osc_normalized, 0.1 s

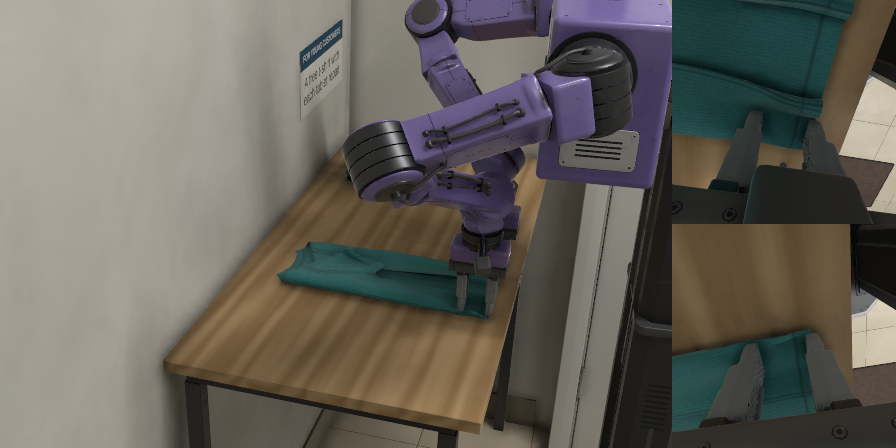R 193 -52 19, 0 5 -100, -100 8 0, 38. L 203 80 18, 0 -5 -100, -100 8 0, 37. Base. Camera 144 1451 842, 20 -87 -45, -97 -22 1

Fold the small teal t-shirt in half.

[-0.001, 0.001, -0.005, 0.000, 0.000, 0.000, 0.19, 0.000, -0.001, -0.004, 0.000, 0.000, 0.000, 0.20, 0.000, 0.000, 0.000]
